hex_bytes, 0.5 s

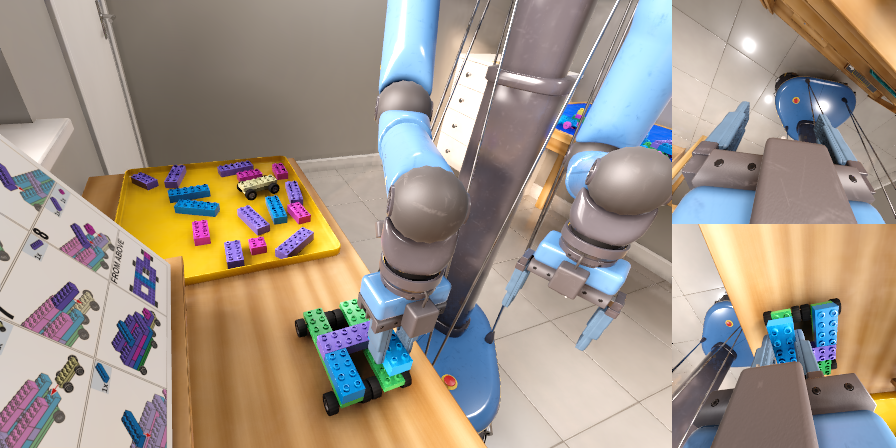R 101 393 288, 0 100 0, -93 0 -37, 30. L 336 378 339, 0 100 0, -71 0 70, 94. Base. Camera 472, 4 57 82, 100 -7 0

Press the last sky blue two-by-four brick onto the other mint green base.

7E27F9922800800800FFF800800800800800800000800800800
